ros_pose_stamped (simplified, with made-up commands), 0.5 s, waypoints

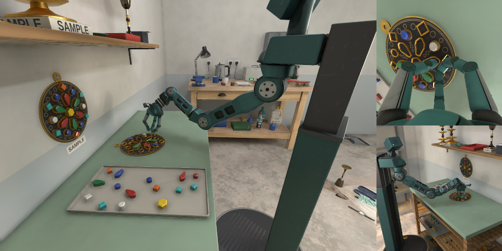R 644 202 51, 11 29 -95, -34 -89 -31, 16, tips 0 -13 150, 16 9 152, -16 9 152. Base. Camera -153 714 478, 63 -66 -40, -72 -69 0
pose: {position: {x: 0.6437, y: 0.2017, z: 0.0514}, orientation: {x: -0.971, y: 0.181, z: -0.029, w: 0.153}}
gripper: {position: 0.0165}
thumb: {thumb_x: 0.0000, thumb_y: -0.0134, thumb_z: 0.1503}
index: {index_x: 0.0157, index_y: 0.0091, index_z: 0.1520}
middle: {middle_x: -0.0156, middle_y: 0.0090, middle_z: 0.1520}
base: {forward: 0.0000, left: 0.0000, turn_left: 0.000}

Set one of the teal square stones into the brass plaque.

pose: {position: {x: 0.6491, y: 0.1972, z: 0.0427}, orientation: {x: -0.969, y: 0.193, z: -0.033, w: 0.152}}
gripper: {position: 0.0016}
thumb: {thumb_x: 0.0000, thumb_y: -0.0131, thumb_z: 0.1504}
index: {index_x: 0.0091, index_y: 0.0053, index_z: 0.1491}
middle: {middle_x: -0.0093, middle_y: 0.0060, middle_z: 0.1489}
base: {forward: -0.0002, left: 0.0000, turn_left: 0.000}
